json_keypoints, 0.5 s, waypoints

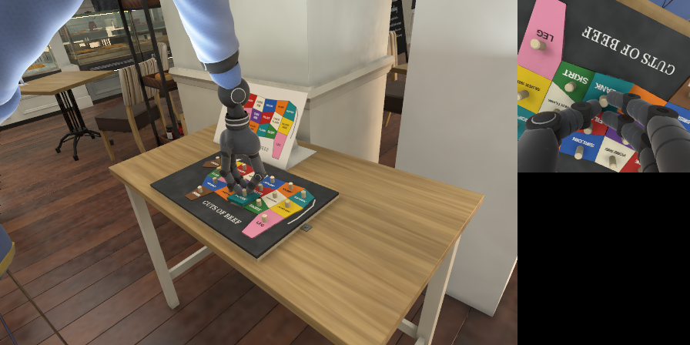R 302 -725 58, -1 2 -100, 51 86 1, 3, tips 0 -15 177, 15 13 178, -15 8 177. Base. Camera -459 -751 529, 87 -2 -49, -8 -99 -10
{"arm": {"points": [302.3, -727.7, 178.3, 295.9, -735.0, 58.2, 307.4, -715.7, 58.5], "thumb": [0.0, -14.7, 176.7], "index": [15.2, 12.5, 178.4], "middle": [-15.2, 8.2, 177.1]}, "base": [0.0, 0.0, 0.000]}

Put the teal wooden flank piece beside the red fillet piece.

{"arm": {"points": [303.2, -728.3, 166.4, 297.4, -734.5, 46.3, 307.7, -717.4, 46.6], "thumb": [0.0, -11.4, 175.6], "index": [15.2, 6.8, 176.3], "middle": [-15.2, 8.7, 177.2]}, "base": [0.0, -0.1, 0.000]}
